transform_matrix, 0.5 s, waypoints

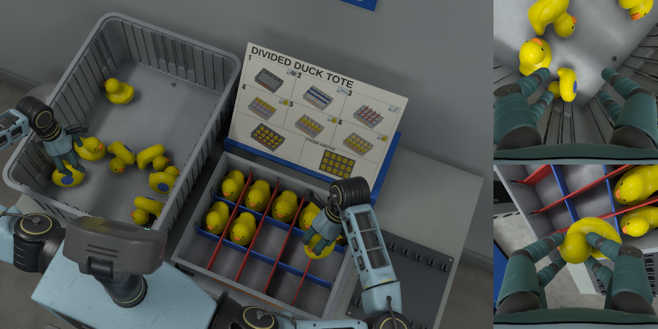R 386 -274 196, -27 14 -95, 88 -36 -30, 26, tips 19 -22 130, 19 21 131, -19 19 130, -19 -20 130. L 363 409 146, 1 -19 -98, -80 -59 11, 66, tips 18 41 131, 19 -41 131, -19 -41 131, -19 41 131. Base. Camera -112 -323 1699, 37 18 -91, 40 -92 -1
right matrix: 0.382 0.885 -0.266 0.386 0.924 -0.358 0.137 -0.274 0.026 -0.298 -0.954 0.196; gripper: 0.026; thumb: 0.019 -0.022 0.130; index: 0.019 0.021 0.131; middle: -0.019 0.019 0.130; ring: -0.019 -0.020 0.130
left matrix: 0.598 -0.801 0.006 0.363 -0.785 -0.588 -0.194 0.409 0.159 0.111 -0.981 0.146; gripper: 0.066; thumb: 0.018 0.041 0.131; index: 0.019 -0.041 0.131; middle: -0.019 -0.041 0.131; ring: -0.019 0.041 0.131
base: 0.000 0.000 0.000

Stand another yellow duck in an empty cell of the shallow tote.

right matrix: -0.002 0.933 -0.360 0.382 1.000 0.002 -0.002 -0.310 -0.001 -0.360 -0.933 0.172; gripper: 0.012; thumb: 0.018 -0.011 0.127; index: 0.019 0.002 0.124; middle: -0.019 0.003 0.124; ring: -0.019 -0.001 0.123
left matrix: 0.544 -0.839 0.038 0.359 -0.834 -0.545 -0.087 0.423 0.093 0.016 -0.996 0.108
